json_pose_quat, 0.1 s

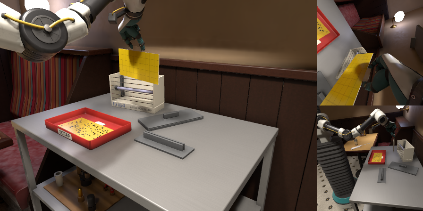R 644 -478 306, 48 -25 -84, 54 84 5, 30, tips 15 15 124, 15 76 126, 6 44 69, -10 41 62, -21 39 56. Base. Camera -201 -737 367, 93 19 -32, 20 -98 -2
{"arm": {"position": [0.644, -0.478, 0.306], "rotation": [0.276, 0.275, 0.920, -0.053], "gripper": 0.030, "thumb": [0.015, 0.015, 0.124], "index": [0.015, 0.076, 0.126], "middle": [0.006, 0.044, 0.069], "ring": [-0.010, 0.041, 0.062], "little": [-0.021, 0.039, 0.056]}, "base": [0.000, 0.000, 0.000]}

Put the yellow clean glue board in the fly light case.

{"arm": {"gripper": 0.016, "thumb": [0.016, 0.020, 0.123], "index": [0.016, 0.072, 0.125]}, "base": [0.000, 0.000, 0.001]}
